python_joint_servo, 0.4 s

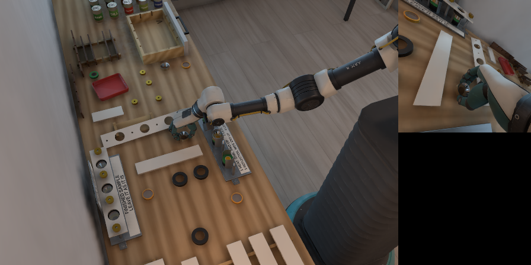R joints 43 15 41 3 -47 12, 638 -414 15, 1 0 -100, 94 -34 1, 31, tips 15 24 124, 25 70 126, 6 71 125, -10 40 62, -21 39 56. Torso joints 407. Base. Camera 868 395 1158, -20 -56 -80, -94 34 0
arm.servo_j([0.751, 0.257, 0.708, 0.059, -0.822, 0.207])
arm.gripper.move(0.031)
arm.move_thumb(0.015, 0.024, 0.124)
arm.move_index(0.025, 0.070, 0.126)
arm.move_middle(0.006, 0.071, 0.125)
arm.move_ring(-0.010, 0.040, 0.062)
arm.move_little(-0.021, 0.039, 0.056)
torso.move(0.407)
base.move(0.000, 0.000, 0.000)

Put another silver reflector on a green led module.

arm.servo_j([0.708, 0.280, 0.967, 0.084, -1.039, 0.207])
arm.gripper.move(0.016)
arm.move_thumb(0.017, 0.048, 0.117)
arm.move_index(0.022, 0.056, 0.121)
arm.move_middle(0.006, 0.060, 0.121)
arm.move_ring(-0.010, 0.040, 0.059)
arm.move_little(-0.021, 0.040, 0.054)
